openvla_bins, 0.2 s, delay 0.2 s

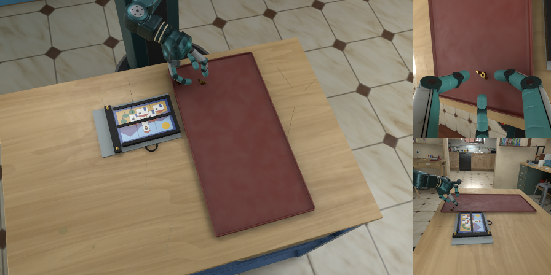R -33 -201 1176, 47 57 67, -79 -6 61, 50, tips 0 -33 152, 29 17 152, -29 17 152. Base. Camera 1028, 5 -43 -90

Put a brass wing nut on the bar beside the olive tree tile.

128 128 128 128 128 128 85 128 128 128 126 127 128 129 127 128 128 128 128
